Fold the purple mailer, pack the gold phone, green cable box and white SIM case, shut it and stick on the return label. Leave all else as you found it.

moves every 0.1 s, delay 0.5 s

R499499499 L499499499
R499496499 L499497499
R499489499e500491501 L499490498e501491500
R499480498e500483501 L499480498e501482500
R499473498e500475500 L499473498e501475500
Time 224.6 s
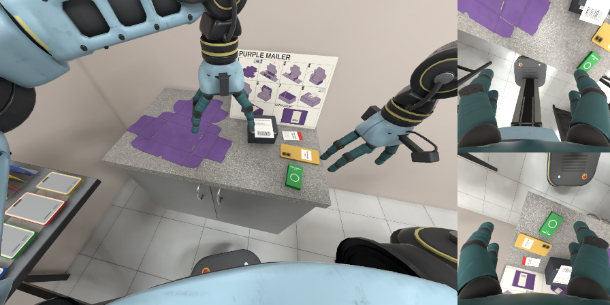C552 R580581306500600500401500484112t519434631i519566631m481566631r481434631e622530243 L496560320500600500599500516111t519566631i519434631m481434631r481566631e429518285

R499472498e500473501 L499471498e501473500
R499475499e500473501 L499475499e500474501
L499484499
R499492499
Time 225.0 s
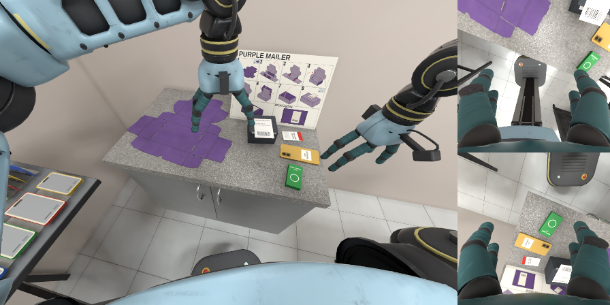C552 R580580306500600500401500484112t519434631i519566631m481566631r481434631e622531243 L496560320500600500599500516111t519566631i519434631m481434631r481566631e429519284

hold
hold
hold
hold
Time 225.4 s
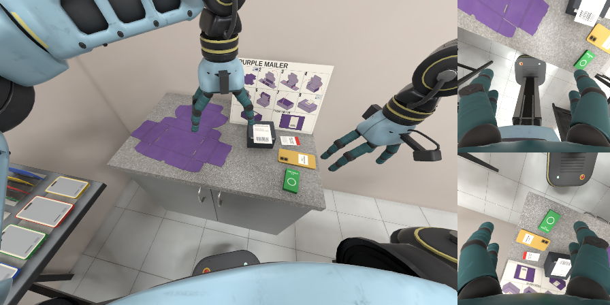C552 R580580306500600500401500484112t519434631i519566631m481566631r481434631e622531243 L496560320500600500599500516111t519566631i519434631m481434631r481566631e429519285

B501505496
B504513488
B507523479
B509533470
B512542462
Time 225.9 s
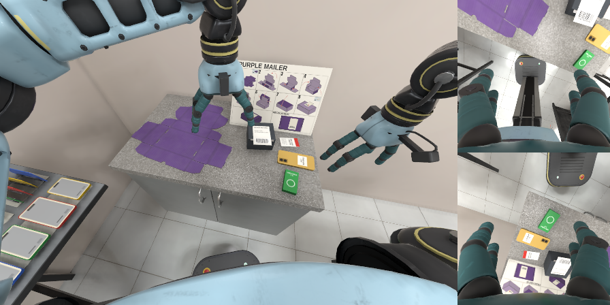C552 R579581306500600500401500484112t519434631i519566631m481566631r481434631e622530243 L496560320500600500599500516111t519566631i519434631m481434631r481566631e429518285

B515549456
R499499499 B517555450
B519560446
B520563443
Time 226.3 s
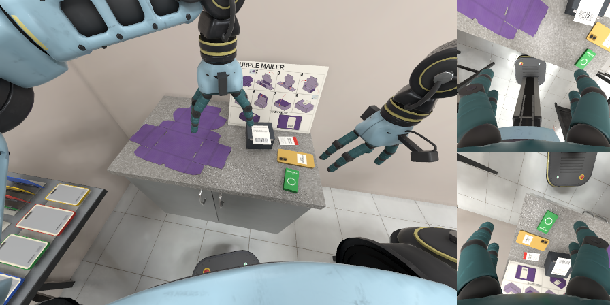C552 R579581306500600500401500484112t519434631i519566631m481566631r481434631e622530245 L495560320500600500599501516111t519566631i519434631m481434631r481566631e428518284

B520564441
B520564441
B520563443
B519559446
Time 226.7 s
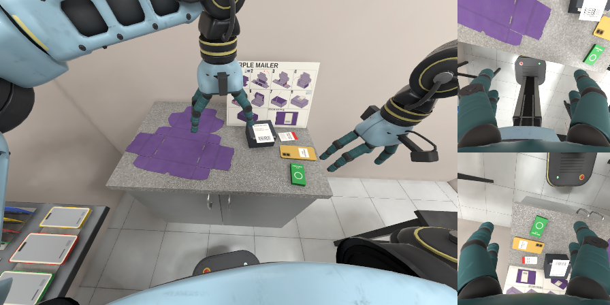C552 R579581307500600500401500484112t519434631i519566631m481566631r481434631e622530244 L495560320500600500599500516111t519566631i519434631m481434631r481566631e429518285

B517554450
B514548456
B512541463
B509532471
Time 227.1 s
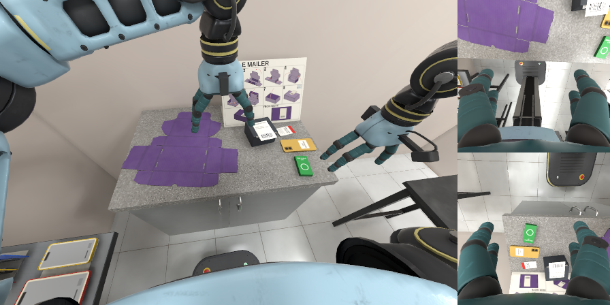C552 R580581307500600500401500484112t519434631i519566631m481566631r481434631e625530246 L496560320500600500599500516111t519566631i519434631m481434631r481566631e432518283

B506523480
B504512489
hold
hold
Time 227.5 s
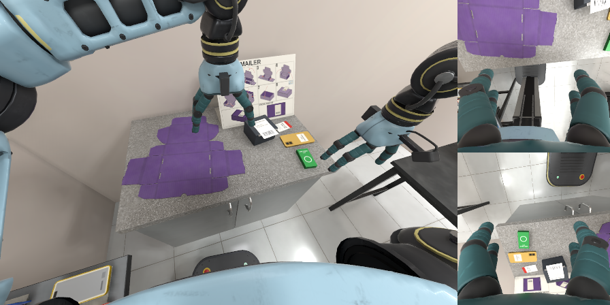C552 R580581306500600500401500484112t519434631i519566631m481566631r481434631e625530244 L496560320500600500599500516111t519566631i519434631m481434631r481566631e432518283

hold
hold
hold
hold
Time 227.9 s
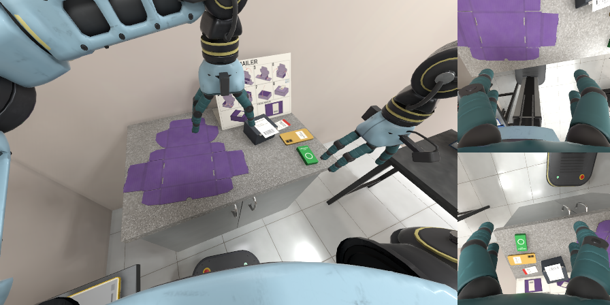C552 R580580306500600500401500484112t519434631i519566631m481566631r481434631e623530243 L496560320500600500599500516111t519566631i519434631m481434631r481566631e431518285

hold
hold
hold
hold
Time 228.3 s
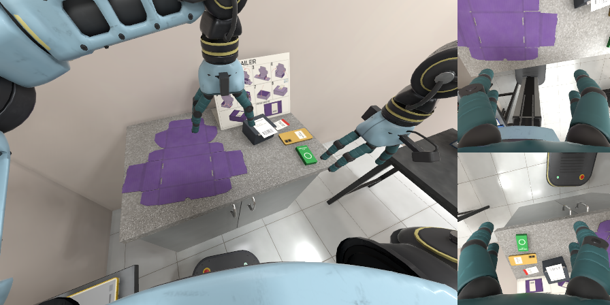C552 R579581306500600500401500484112t519434631i519566631m481566631r481434631e621530243 L496560320500600500599500516111t519566631i519434631m481434631r481566631e429518285

hold
hold
hold
hold
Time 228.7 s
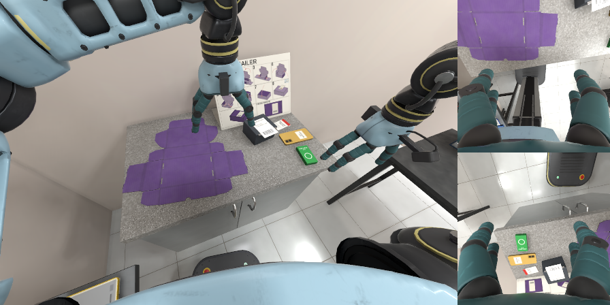C552 R580581306500600500401500484112t519434631i519566631m481566631r481434631e622530243 L496560320500600500599500516111t519566631i519434631m481434631r481566631e429518285

hold
hold
hold
hold
hold
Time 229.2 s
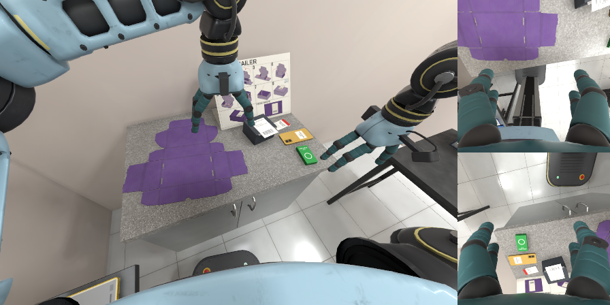C552 R580581306500600500401500484112t519434631i519566631m481566631r481434631e622530243 L496560320500600500599500516111t519566631i519434631m481434631r481566631e429518285

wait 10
Rt500504500i500496500m500496500r500504500 L485510504501500497500t500495500i500505500m500505500r500495500
Rt500512500i500488500m500488500r500512500 L471520509501500494500t500488500i500512500m500512500r500488500
Rt500512500 L456530514502500491500t500488500i500512500m500512500r500488500
Rt500511500i500489500m500489500r500511500 L448535517502500489500t500489500i500511500m500511500r500489500
Rt500511499i500490499m500490499r500510499 L445538519502500488500t500489500i500511500m500511500r500489500
Rt500510498i500489499m500489499r500511499 L444539519502500488500t500489496i500511498m500511498r500489498
Rt500504500i500494500m500494500r500506500 L445539519502499488500t500489490i500511493m500511493r500489493
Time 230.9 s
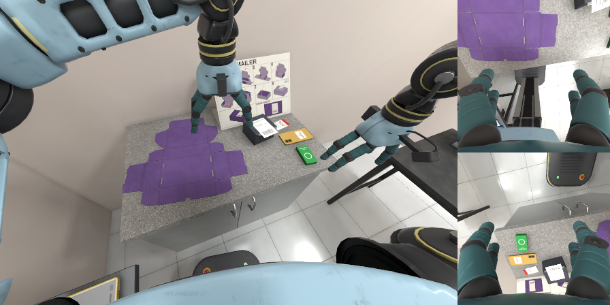C552 R579581306500600500401500484111t519436631i519564631m481564631r481436631e621530243 L494562321501600500599499516110t519563631i519436631m481436631r481564631e428519285

Rt500515500i500476499m500476499r500524499 L445540518502499488500t500484484i500512487m500512487r500487487
Rt500505499i500493500m500493500r500507500 L444540519502499488500t500488489i500513489m500513489r500487489
Rt500513497i500482498m500482498r500518498 L443540519502500488500t500495500i500512498m500512498r500488498
Rt500494499i500508498m500508498r500492498 L443540519503500488500t500499498i500503495m500503495r500497495
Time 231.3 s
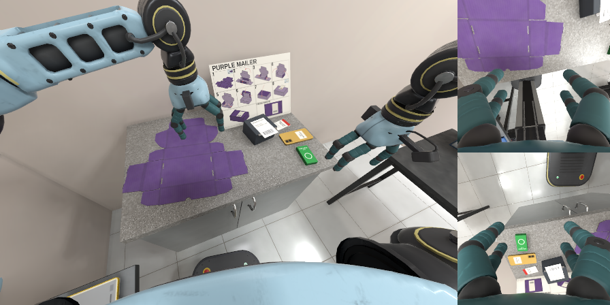C552 R580581306500600500401500484086t519450631i519552631m481552631r481448631e622530243 L481571326512599502598488516085t519550631i519449631m481449631r481551631e412527283

L443540519503500488500t500498495i500502494m500502494r500498494e476526479
L444540519503499488500i500500494m500500494r500500494
L444540519503499488500t500499497i500502496m500502496r500498496
L444540519503499489500t500492497i500512496m500512496r500489496
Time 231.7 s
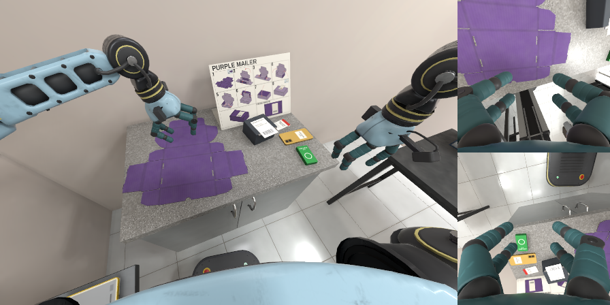C552 R580581306500600500401500484055t519463630i519535631m481535631r481465631e622530243 L462585334527596504595473516049t519531617i519465621m481465621r481534621e396538277

L444540519503499489500t500499500i500501499m500501499r500499499
Ri500501500m500501500r500499500 L444540520503499489500i500500498m500500498r500500498
L445539519503499488500
L448538518502499489500t500502500
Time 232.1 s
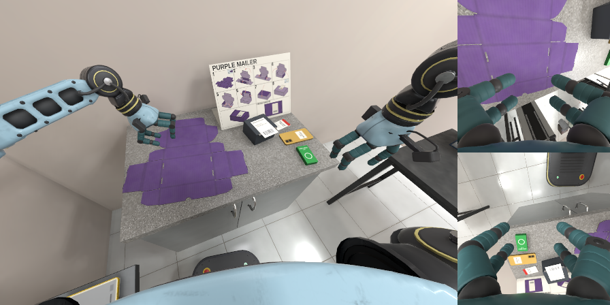C552 R580580306500600500401500484066t519458630i519540629m481540629r481460629e622530243 L447596340538592506591461515044t519530614i519469616m481469616r481531616e388547270

L454534516502500490500
L468524511502500493500
hold
hold
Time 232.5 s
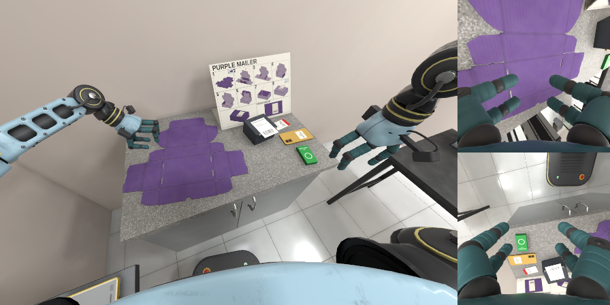C552 R580580306500600500401500484069t519457630i519542629m481542629r481458629e622530243 L427611347552585508584448515039t519527613i519472614m481472614r481528614e386555267

hold
hold
hold
hold
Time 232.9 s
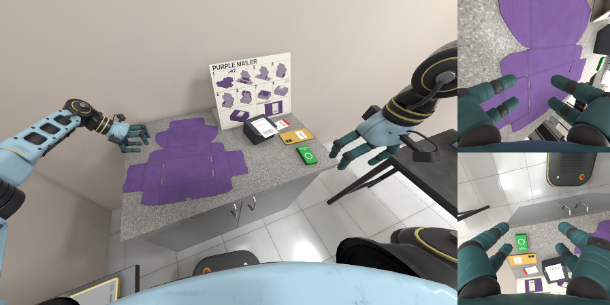C552 R580580306500600500401500484069t519457630i519543629m481543629r481457629e622530242 L414620352561579510578438514041t519529613i519471613m481471613r481529613e391562271

hold
hold
R500499498 L500498498
hold
hold
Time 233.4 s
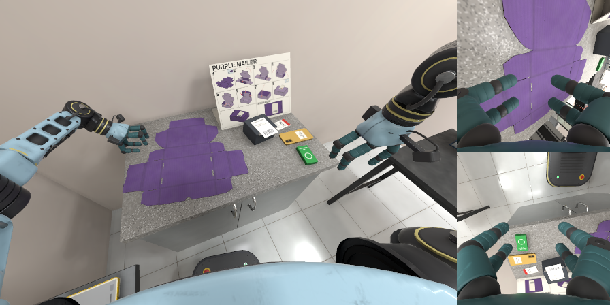C552 R580580306500600500401500484069t519457630i519543629m481543629r481457629e622530243 L413621353561579511577438513041t519529613i519471613m481471613r481529613e392563272

hold
hold
R499500500500499501500
R497502503500496503500
R493505508500492507500
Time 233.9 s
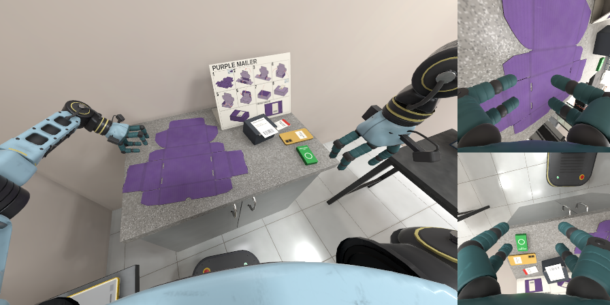C552 R580580306500600500401500484069t519457630i519543629m481543629r481457629e622530243 L413621353561579511577438513041t519529613i519471613m481471613r481529613e392563272

R488508515501487511500e505520518
R482511522501481514500e507530526
R475514528502476518500e505537535
R467518533503470521500e502542542
R457521537505465523500
R447525539507460524500e490550557
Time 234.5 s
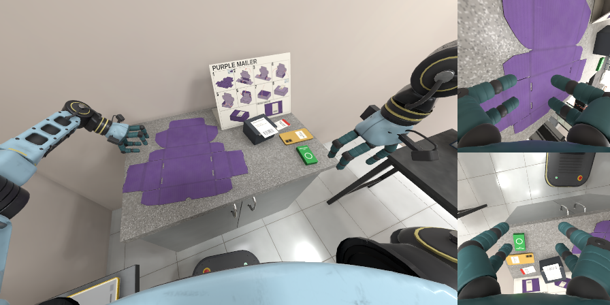C552 R579581307497600499402497480069t519457630i519543629m481543629r481457629e623531244 L413621353561579511577438513041t519529613i519471613m481471613r481529613e392563272

R436528540509456525500e480551562
R425531539511452524500e469548567
R414534537514449523500e457545570
R406536532517446519500e444538572
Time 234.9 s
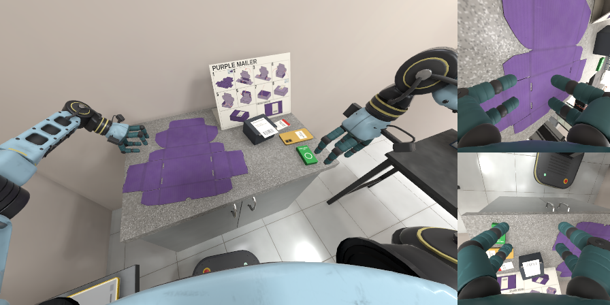C552 R572585316479598498412480457069t519457630i519543629m481543629r481457629e624542253 L413621353561579511578438513041t519529613i519471613m481471613r481529613e392563272

R401538527520443516500e433529570
R398540520523440512500e424519565
R399539513526439508500e417507559
R403538507528438504500e412498550
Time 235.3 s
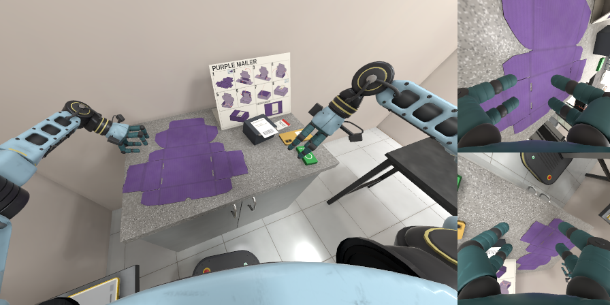C552 R553594329456589489448465422069t519457630i519543629m481543629r481457629e619558272 L413621353561579511578438513041t519529613i519471613m481471613r481529613e391563272

R409534502529438501500e410490540
R418529500529439498500e409485530
R428524499529441495500e414480519
R439518500528445493500e420478510
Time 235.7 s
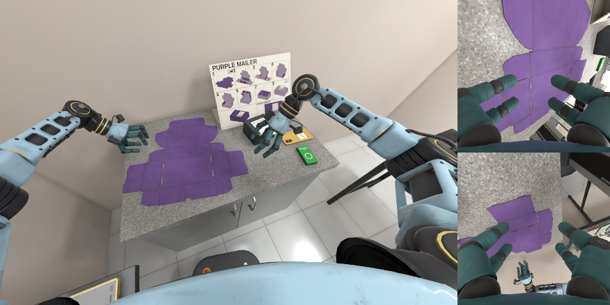C552 R523606338450583474511477403069t519457630i519543629m481543629r481457629e600569294 L413621352561579511578438513041t519529613i519471613m481471613r481529613e391563272

R449512501527449492500e428478503
R458506503524455492500e438480497
R466501504521461492500e446483494
R474498505517468492500e458485491
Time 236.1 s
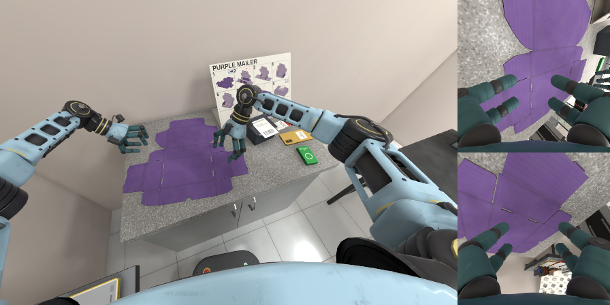C552 R494618340467590470572503430069t519457630i519543629m481543629r481457629e572567309 L413621352561579511577438513041t519529613i519471613m481471613r481529613e392563271

R482497504514476494500e466488494
R488497503509484496500
R494498501506492498500
hold
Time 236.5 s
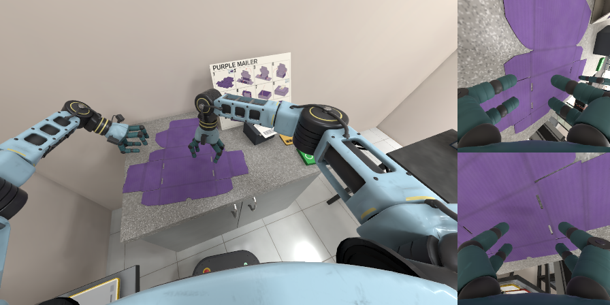C552 R476623341489598484598508483069t519457630i519543629m481543629r481457629e549561311 L413621352561579511577438513041t519529613i519471613m481471613r481529613e392563271

hold
hold
R502499499500500500500
R502501499 L501501498
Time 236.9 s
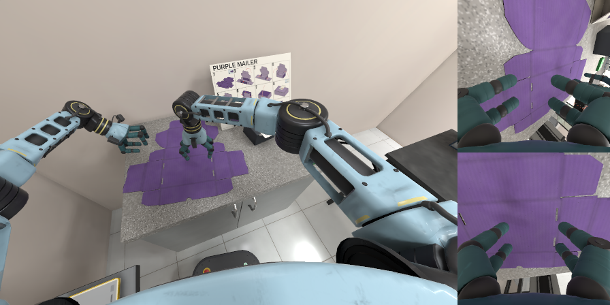C552 R469623343499600497599501514069t519457630i519543629m481543629r481457629e538557309 L413621352561579511577438513041t519529613i519471613m481471613r481529613e392563272

R501513498 L501512498
R500528497 L500526497
R500536497 L500536497
R500536498 L501540498
R501529499 L502534498
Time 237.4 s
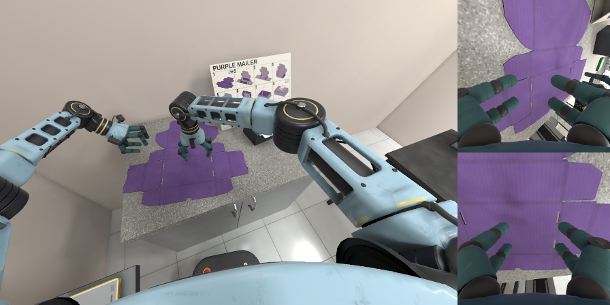C552 R468623343500600500598500517069t519457630i519543629m481543629r481457629e536556309 L413621352561579510577438513041t519529613i519471613m481471613r481529613e392563272

R501521498 L504525498
R501516498 L507514499
R501513498 L510506500
R502512499t500499500 L512502500
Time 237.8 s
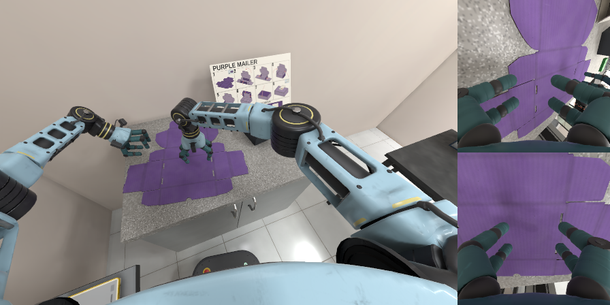C552 R468630343500600500598500517069t519457630i519543629m481543629r481457629e535560308 L413628352561578510577438513041t519529613i519471613m481471613r481529613e394566273

L513501501
L509501502
hold
Rt500498500m500500501
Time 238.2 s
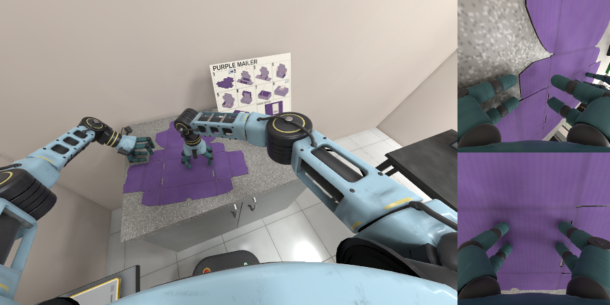C552 R467638343500600500599500517069t519458629i519543629m481543629r481457629e533564307 L414637352561578510577438513041t519529613i519471613m481471613r481529613e398571275

Lm500499501
Ri500499501r500498501 Li500499501
Rt500497501
Rm500499502 L506501502
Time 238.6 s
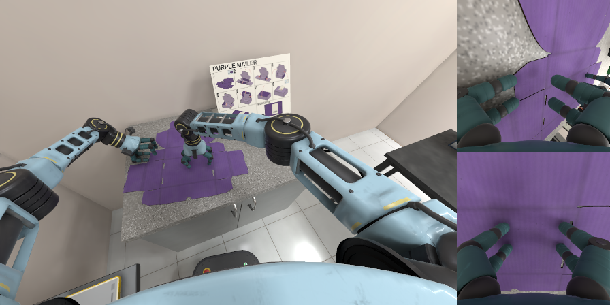C552 R467638344500600500598500517069t519458629i519543629m481543629r481457629e532564308 L416638353561579511578438513041t519529613i519472612m481472612r481529613e398571276

Rt500496501 L507501502
Ri500499501 L508501502
hold
Rr500498502 L508501502
L508497502
Rt500495500m500499501r500497501 L509491502
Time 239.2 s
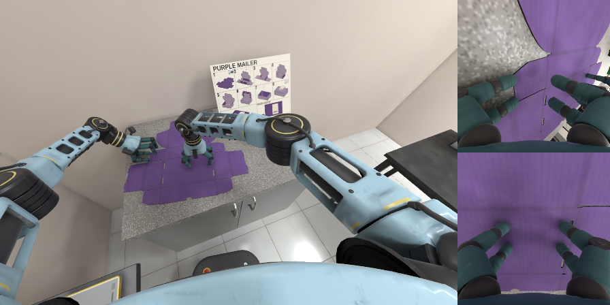C552 R467638344500600500599500517069t519458629i519543629m481543629r481458629e533564308 L416638354560579511578439514041t519529613i519471613m481471613r481529613e398571277

Rt500496500 L511482502
L515474503i500502499m500502499
Rr500496501 L520471503i500502498
Ri500498500 L526471504i500503498m500503498
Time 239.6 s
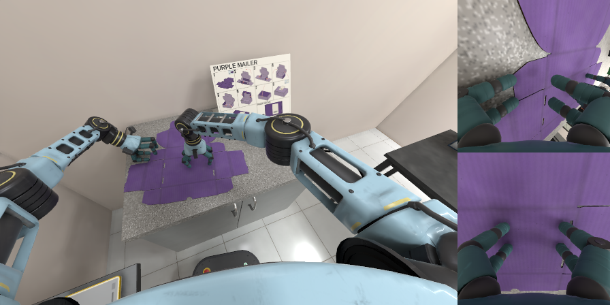C552 R468638344500600500599500517069t519458629i519543630m481543629r481458629e533564308 L417637354560579511578439514042t519529613i519471613m481471613r481529613e398571277

Rt500499500m500498501 L532476505
Rr500495501 L535482506i500501499m500501499
L537489506
Rt500501501 L537496507i500498502m500498502
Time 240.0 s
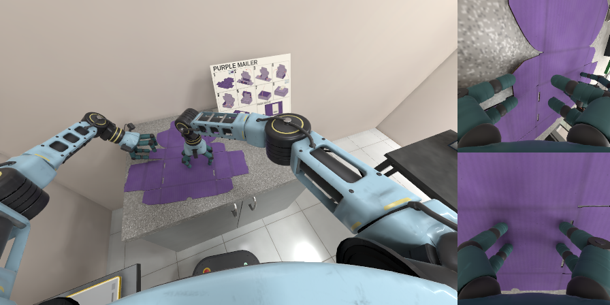C552 R468638344500600500599500517072t519455629i519544629m481544630r481458629e533564308 L418632354560579511578439514043t519529613i519470614m481469614r481529613e396569275

L536505506e508500508
Rt500503500 L533513506i500496503m500496503
L528521505i500494503m500494504
Rt500504500m500500501 L523528505i500492504m500493504
